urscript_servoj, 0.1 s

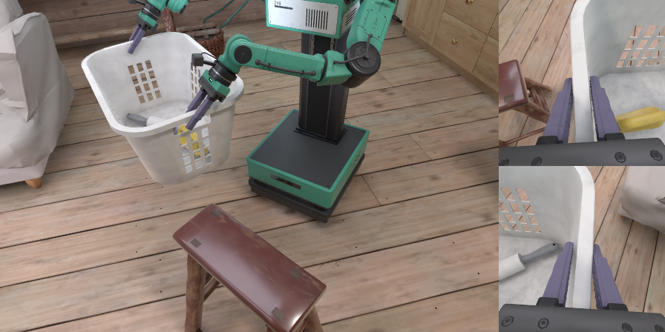R joints 64 133 -102 120 43 -10 -125, 317 -604 696, 66 -31 -68, -44 -90 -1, 23. L joints 57 14 -57 84 -144 64 32, 564 -106 695, 61 -39 -69, -45 -89 10, 22. Torso joints 505. Camera 1066 459 1217, -58 -44 -69, -55 84 -7
servoj([1.1161, 2.3130, -1.7855, 2.0906, 0.7480, -0.1829, -2.1778]) # right
rq_move(180) # right
servoj([0.9922, 0.2368, -0.9893, 1.4632, -2.5203, 1.1184, 0.5644]) # left
rq_move(186) # left
set_torso([0.505])

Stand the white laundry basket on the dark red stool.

servoj([1.0099, 2.2988, -1.6065, 2.1580, 0.7932, -0.2504, -2.1548]) # right
rq_move(253) # right
servoj([1.0380, 0.3049, -0.9420, 1.5089, -2.4715, 1.1811, 0.5435]) # left
rq_move(255) # left
